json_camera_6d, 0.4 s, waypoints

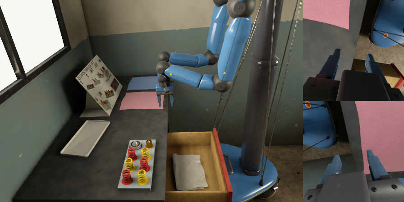R 98 -70 1542, 10 88 47, -99 5 12, 60. L 85 17 1389, 10 88 47, 99 -5 -12, 60. Base. Camera 1545, -9 -87 -48
{"right": {"position": [0.098, -0.070, 1.542], "rotation": [-0.081, 0.479, -0.874, -0.992, 0.047, 0.118], "gripper": 0.060}, "left": {"position": [0.085, 0.017, 1.389], "rotation": [0.079, -0.480, 0.873, 0.992, -0.046, -0.115], "gripper": 0.060}, "base": [0.000, 0.000, 0.000]}

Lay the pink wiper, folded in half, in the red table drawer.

{"right": {"position": [0.098, -0.069, 1.541], "rotation": [-0.081, 0.480, -0.873, -0.992, 0.047, 0.117], "gripper": 0.060}, "left": {"position": [0.085, 0.017, 1.388], "rotation": [0.077, -0.482, 0.873, 0.993, -0.046, -0.113], "gripper": 0.060}, "base": [0.012, -0.067, 0.000]}
